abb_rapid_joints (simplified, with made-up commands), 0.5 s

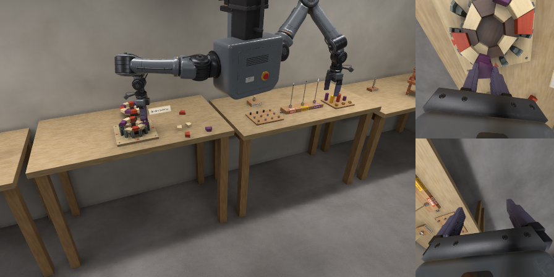R joints -17 138 -122 127 39 20 5, -111 -576 1108, 0 0 -100, -94 34 0, 94. L joints 105 67 -125 103 -68 1 0, 431 423 987, 0 -1 -100, 82 -57 0, 29. Torso joints 515. Base. Camera -1149 907 1782, 74 -44 -51, -52 -86 -2
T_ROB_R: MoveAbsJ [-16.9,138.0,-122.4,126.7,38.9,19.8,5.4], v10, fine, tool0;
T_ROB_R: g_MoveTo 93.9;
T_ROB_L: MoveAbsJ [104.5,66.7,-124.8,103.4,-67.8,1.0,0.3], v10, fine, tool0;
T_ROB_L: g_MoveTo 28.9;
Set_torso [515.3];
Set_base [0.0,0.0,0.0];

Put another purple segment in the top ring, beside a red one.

T_ROB_R: MoveAbsJ [-17.0,138.1,-122.4,126.7,38.9,19.8,5.5], v10, fine, tool0;
T_ROB_L: MoveAbsJ [103.5,74.0,-123.6,93.0,-69.2,2.5,-21.1], v200, fine, tool0;
T_ROB_L: g_MoveTo 19.0;
